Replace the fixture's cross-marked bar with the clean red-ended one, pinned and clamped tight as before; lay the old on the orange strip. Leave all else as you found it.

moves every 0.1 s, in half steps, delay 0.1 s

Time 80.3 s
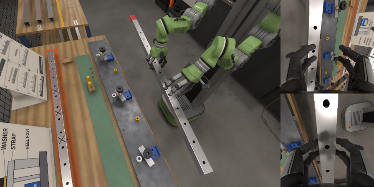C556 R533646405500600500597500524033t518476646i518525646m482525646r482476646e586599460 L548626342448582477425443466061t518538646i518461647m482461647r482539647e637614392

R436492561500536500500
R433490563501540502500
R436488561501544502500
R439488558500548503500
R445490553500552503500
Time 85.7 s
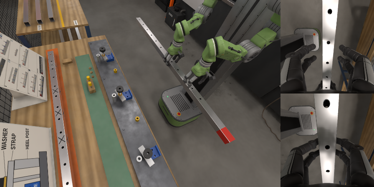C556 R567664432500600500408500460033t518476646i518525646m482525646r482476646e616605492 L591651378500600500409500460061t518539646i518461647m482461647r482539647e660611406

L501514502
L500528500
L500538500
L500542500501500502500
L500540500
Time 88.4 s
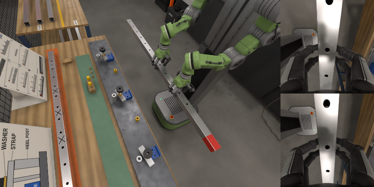C556 R542663421500600500408500460033t518476646i518525646m482525646r482476646e591605481 L565664367500600500408500460033t518524645i518475646m482475646r482524645e635617395

B558500499
B558500499
B557500500
B555500500
B552500500
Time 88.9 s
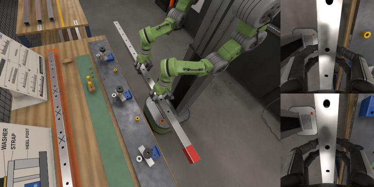C556 R514664408500600500408500460033t518476646i518525646m482525646r482476646e563605468 L536664354500600500408500460033t518524645i518475646m482475646r482524645e606617383

B547500500
B542500500
B536500500
B529500500
B521500500
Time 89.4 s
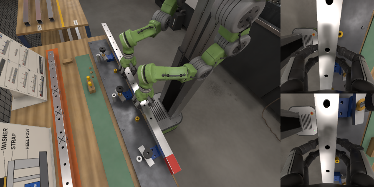C556 R491664398500600500408500460033t518476646i518525646m482525646r482476646e540605459 L514664344500600500408501460033t518524645i518475646m482475646r482524645e584617373

B514500500
hold
hold
hold
hold
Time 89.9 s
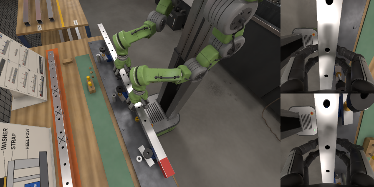C556 R485664396500600500408500460033t518476646i518525646m482525646r482476646e534605456 L508664342500600500408500460033t518524645i518475646m482475646r482524645e578617370

hold
hold
hold
hold
hold
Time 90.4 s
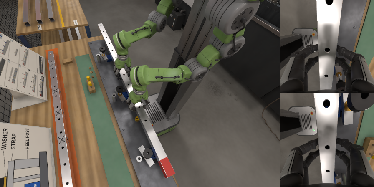C556 R485664396500600500408500460033t518476646i518525646m482525646r482476646e534605456 L508664342500600500408501460033t518524645i518475646m482475646r482524645e578617370

hold
hold
hold
hold
hold
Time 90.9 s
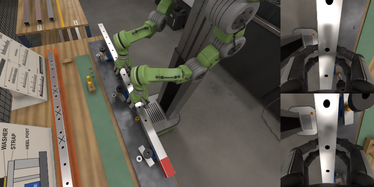C556 R485663396500600500408500460033t518476646i518525646m482525646r482476646e534605456 L508664342500600500408500460033t518524645i518475646m482475646r482524645e578617370

hold
R501492502 L503500500
R500496500 L503504500
R500500500 L500508500
R500502500 L499510498
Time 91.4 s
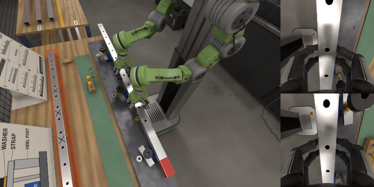C556 R485664396500600500408500460033t518476646i518525646m482525646r482476646e534605456 L508665342500600500408500460033t518524645i518475646m482475646r482524645e578618370

R499502498 L499510498
R499502498 L502510499
R500500497500498500500 L502508499500498500500
R502500499 L502508499
R500502500 L500508500
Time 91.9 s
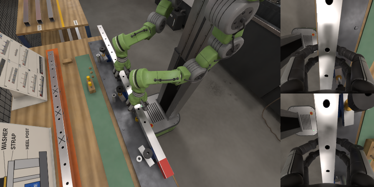C556 R484667395500600500409500459033t518476646i518525646m482525646r482476646e533606455 L507668341501600500409501459033t518524645i518475646m482475646r482524645e577619370

R499502498 L500508500
R499500498 L499508498
R499500498 L499508498
R499502498 L500508500
R499500498 L502508499
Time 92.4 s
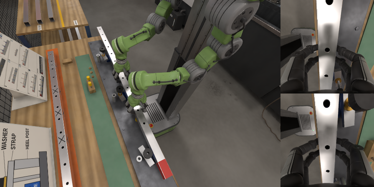C556 R483670394500600500409500459033t518476646i518525646m482525646r482476646e532607454 L506671340501600500409501459033t518524645i518475646m482475646r482524645e577620369

R497498497 L499508498
R496498498 L496506498
R497496500 L497502500
R499494498 L499500498
R499494498 L500502500
